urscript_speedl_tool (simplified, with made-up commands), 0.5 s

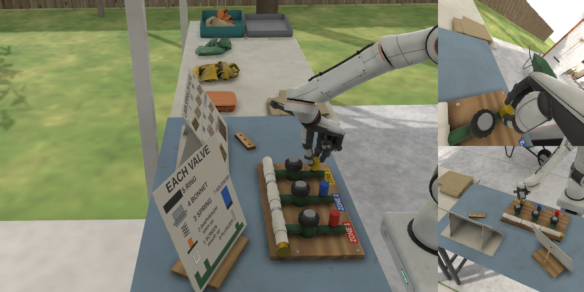R 312 777 1232, 0 100 0, 75 0 66, 23, tips 21 45 177, 34 88 178, 9 89 178, -14 57 94, -30 56 85. Base. Camera 1723, -1 51 86, 100 1 0

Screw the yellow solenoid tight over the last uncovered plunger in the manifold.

speedl(in_tool([0.001, 0.002, 0.002, 0.00, 0.01, 1.27]), a=5)
rq_move(247)
set_thumb([0.004, 0.038, -0.012])
set_index([-0.004, -0.018, -0.005])
set_middle([-0.002, -0.018, -0.007])
set_ring([0.000, 0.000, -0.016])
set_little([0.002, 0.001, -0.013])
set_base([0.000, 0.000, 0.000])
